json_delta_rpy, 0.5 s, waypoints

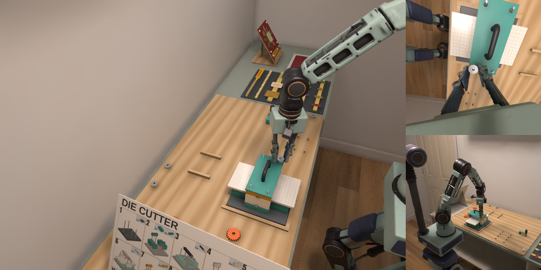R 420 -28 970, 0 0 -100, 90 44 0, 25. Base. Camera 338 681 1657, 35 -67 -65, -90 -43 -4

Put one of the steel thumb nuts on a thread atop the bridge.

{"arm": {"position": {"x": -0.4, "y": 1.2, "z": -1.5}, "rotation": {"roll": 0.3, "pitch": 0.0, "yaw": -57.6}, "grip": 0.00}, "base": {"forward": 0.0, "left": -0.1, "turn_left": 0.0}}
